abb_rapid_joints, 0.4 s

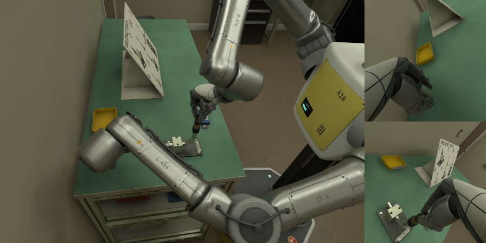R joints 128 27 -110 96 -74 87 -41, 521 1 177, 0 0 -100, 52 -86 -1, 0, tips 17 40 135, 17 63 136, 7 48 71, -11 45 62. L joints 70 32 -42 66 82 -73 -27, 799 104 77, 0 0 -100, -42 91 0, 17, tips 16 -32 134, 26 -65 136, 7 -66 135, -11 -47 60. Torso joints 652. Base. Camera 638 488 688, -9 -67 -74, -100 5 8
T_ROB_R: MoveAbsJ [128.3,27.3,-110.0,95.6,-74.3,87.0,-40.9], vmax, fine, tool0;
T_ROB_R: g_MoveTo 0.0;
T_ROB_R: Set_thumb [16.8,40.0,134.6];
T_ROB_R: Set_index [17.2,63.0,135.8];
T_ROB_R: Set_middle [6.8,47.5,71.1];
T_ROB_R: Set_ring [-10.8,44.9,62.2];
T_ROB_L: MoveAbsJ [69.7,31.6,-41.9,65.6,81.9,-72.9,-27.2], vmax, fine, tool0;
T_ROB_L: g_MoveTo 16.8;
T_ROB_L: Set_thumb [15.6,-32.3,133.6];
T_ROB_L: Set_index [26.3,-64.8,135.6];
T_ROB_L: Set_middle [7.0,-65.8,135.3];
T_ROB_L: Set_ring [-10.6,-46.7,60.3];
Set_torso [652.0];
Set_base [0.0,0.0,0.0];

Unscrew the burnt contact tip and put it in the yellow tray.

T_ROB_R: MoveAbsJ [126.2,41.7,-105.0,113.1,-97.9,64.0,-78.2], vmax, fine, tool0;
T_ROB_R: g_MoveTo 0.3;
T_ROB_R: Set_thumb [17.7,51.6,130.5];
T_ROB_R: Set_index [19.2,50.4,131.6];
T_ROB_R: Set_middle [6.9,48.6,67.9];
T_ROB_R: Set_ring [-10.8,45.5,60.7];
T_ROB_L: MoveAbsJ [69.8,31.6,-41.9,65.3,82.0,-72.9,-27.3], vmax, fine, tool0;
T_ROB_L: g_MoveTo 1.7;
T_ROB_L: Set_thumb [10.5,-48.3,128.2];
T_ROB_L: Set_index [24.4,-55.5,131.7];
T_ROB_L: Set_middle [7.1,-59.7,132.8];
T_ROB_L: Set_ring [-10.6,-46.2,60.2];
Set_base [0.1,0.0,0.0];
